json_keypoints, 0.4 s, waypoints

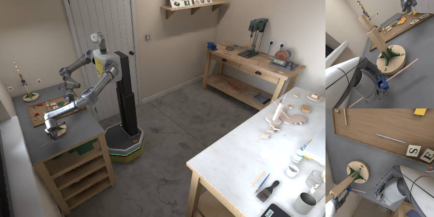R 525 99 1019, 37 92 -10, 1 -11 -99, 0, tips 18 45 133, 26 56 135, 7 53 135, -11 45 65. L 734 330 922, 0 0 -100, -27 96 0, 29, tips 15 -30 134, 26 -75 135, 7 -75 135, -11 -46 60. Base. Camera 750 1804 2081, -50 -63 -59, -78 62 0
{"right": {"points": [481.3, -12.4, 1031.4, 525.4, 99.6, 1029.3, 525.5, 97.4, 1009.4], "thumb": [17.6, 44.6, 133.4], "index": [25.8, 55.6, 135.3], "middle": [6.8, 53.0, 135.0], "ring": [-10.9, 45.1, 65.2]}, "left": {"points": [733.9, 330.1, 1042.0, 727.3, 353.4, 921.9, 740.6, 306.2, 922.0], "thumb": [15.1, -29.5, 134.2], "index": [25.7, -74.7, 135.5], "middle": [6.9, -74.9, 135.4], "ring": [-10.6, -45.6, 60.5]}, "base": [0.0, 0.0, 0.000]}

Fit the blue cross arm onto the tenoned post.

{"right": {"points": [481.6, -12.4, 1031.7, 525.7, 99.7, 1029.5, 525.8, 97.5, 1009.7], "thumb": [17.6, 46.5, 133.2], "index": [25.0, 54.2, 135.0], "middle": [6.9, 53.1, 134.8], "ring": [-10.8, 45.0, 65.2]}, "left": {"points": [734.0, 326.6, 1069.5, 729.5, 344.1, 949.7, 737.6, 311.1, 949.4], "thumb": [16.1, -46.5, 129.9], "index": [24.6, -65.8, 133.4], "middle": [6.5, -67.7, 132.7], "ring": [-10.6, -46.6, 60.3]}, "base": [0.0, 0.1, 0.000]}
